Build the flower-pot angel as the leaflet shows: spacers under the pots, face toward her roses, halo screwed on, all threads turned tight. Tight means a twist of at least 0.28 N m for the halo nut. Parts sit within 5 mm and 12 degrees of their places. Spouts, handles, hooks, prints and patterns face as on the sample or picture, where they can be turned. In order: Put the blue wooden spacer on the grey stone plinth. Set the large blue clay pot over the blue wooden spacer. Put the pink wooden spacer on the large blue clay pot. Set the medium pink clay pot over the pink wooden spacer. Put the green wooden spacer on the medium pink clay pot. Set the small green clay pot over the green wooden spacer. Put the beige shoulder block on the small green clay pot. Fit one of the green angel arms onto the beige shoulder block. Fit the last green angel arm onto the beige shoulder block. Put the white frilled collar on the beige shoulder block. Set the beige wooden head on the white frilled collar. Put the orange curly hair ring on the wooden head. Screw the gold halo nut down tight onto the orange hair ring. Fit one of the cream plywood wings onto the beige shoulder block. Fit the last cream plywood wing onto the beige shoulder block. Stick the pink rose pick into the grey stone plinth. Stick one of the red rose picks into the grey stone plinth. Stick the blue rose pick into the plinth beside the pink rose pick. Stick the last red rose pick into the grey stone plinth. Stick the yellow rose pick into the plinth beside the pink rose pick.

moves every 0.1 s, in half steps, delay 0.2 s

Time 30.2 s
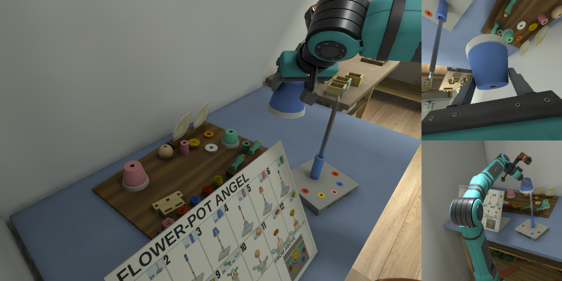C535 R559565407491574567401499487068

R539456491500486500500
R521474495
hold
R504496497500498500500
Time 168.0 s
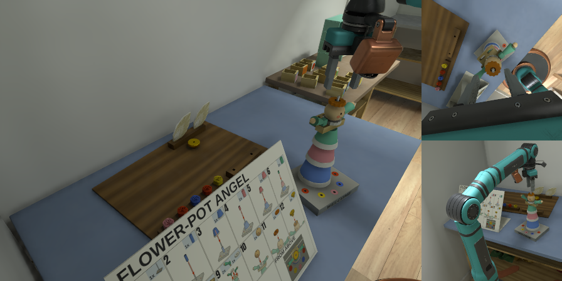C535 R580567404500600499600500507056

R405558541500496500500
R405568541500494502500
R406574540500494502500
R406576539
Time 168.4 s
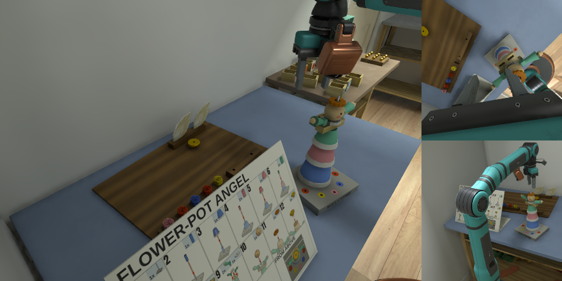C535 R561577413501600498600499510056

R408576539502496500500
R407576540502496500500
R407574540
R407576539500496502500
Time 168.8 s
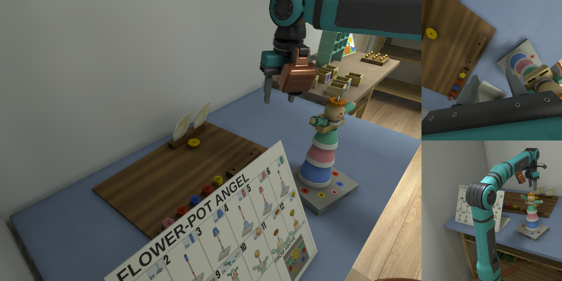C535 R545591420501600499599499512056

R406576539500494502500
R406576540
R407574541500496500500
R407576541502496500500
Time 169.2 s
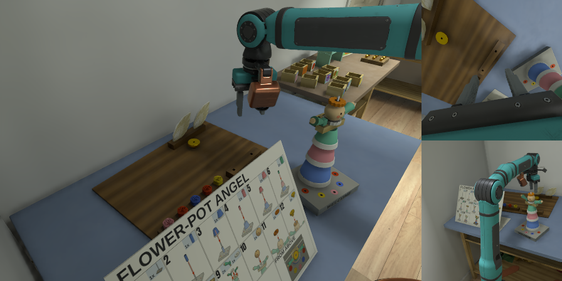C535 R528604428501600499599499515056

R407576540502494502500
R407576540502494502500
R408576541500494502500
R407576542500494500500
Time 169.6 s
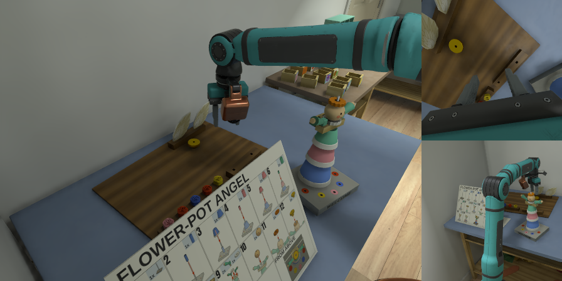C535 R513616434501600499598500518056

R413572541
R421566537502494502500
R436554532
R454540525502496502500
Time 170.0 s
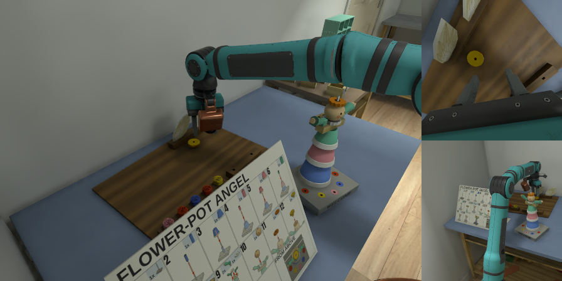C535 R497630441501600499598499521056

R472524516
R488510508500498500500
hold
R500496500
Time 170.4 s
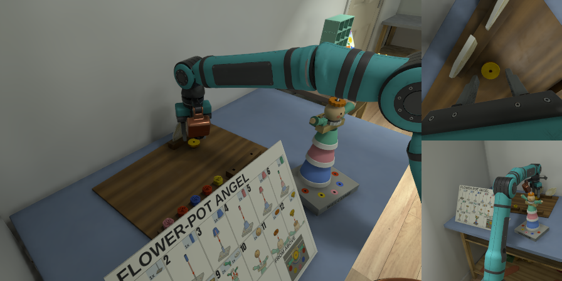C535 R491636445500600500597500523056

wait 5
R504496501
hold
hold
hold
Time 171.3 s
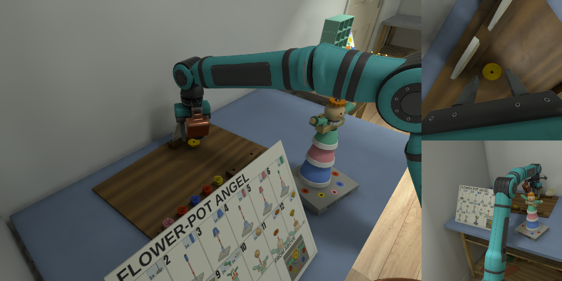C535 R491636445500600499597500523056

R500512500
R500526500
R500534500
R502528500
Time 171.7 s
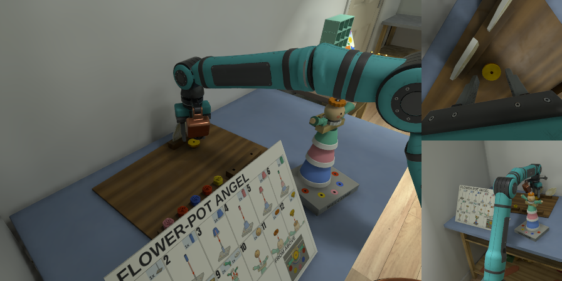C535 R490639445500600499597500523056

R504516499
hold
R502500499
hold
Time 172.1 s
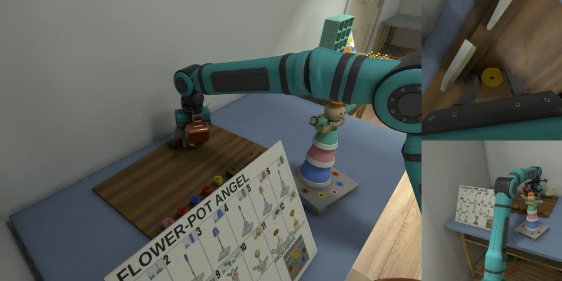C535 R491642445500600499597500523056

R500498500500500500494
hold
R502496500500500500494
hold
R502496499500500500494
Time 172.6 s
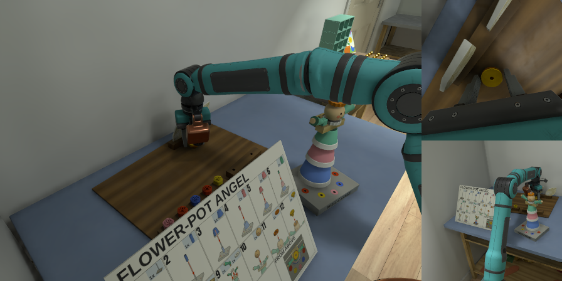C535 R490642445501600499597500523044

hold
R502498499500500500494
R502498500
R502498500500500502494
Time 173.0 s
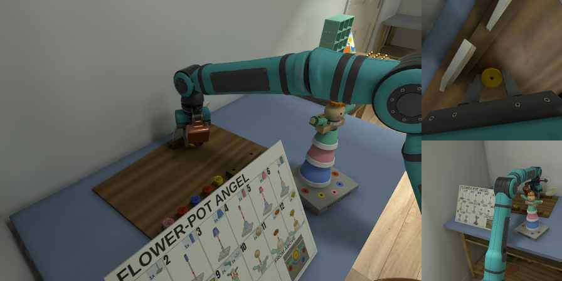C535 R491642445501600499597499523041

hold
hold
hold
R502480499
R505462497
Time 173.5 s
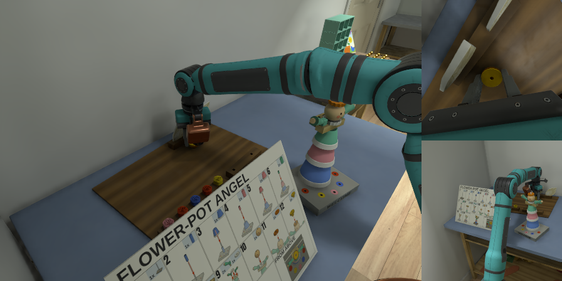C535 R491642445500600499597500523041

R518438492
R534426485
R553412478
R565402470
